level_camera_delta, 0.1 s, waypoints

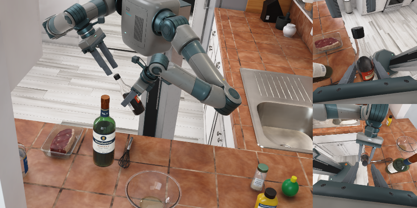R -118 694 1320, 58 81 -9, -30 10 -95, 48. L -41 834 1312, -44 85 29, 35 -14 93, 56. Camera 1005, 6 54 84, 99 -10 0

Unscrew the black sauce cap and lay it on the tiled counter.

R518525497498500501491 L500499499500500500490
